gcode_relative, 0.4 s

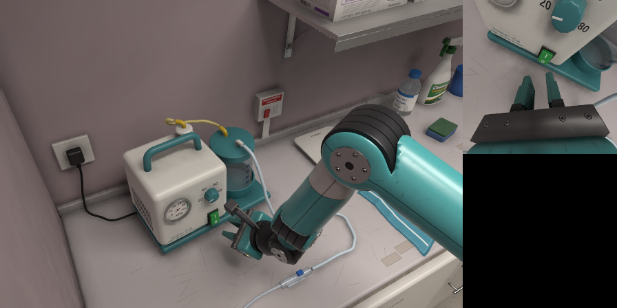R 746 -344 84, 72 -39 -57, -17 -90 41, 23. Camera 607 189 818, 20 -72 -67, -96 -28 2

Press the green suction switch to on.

G91 G1 X-21.8 Y14.5 Z23.4 A0.0 B-0.1 C-0.2 S94.0
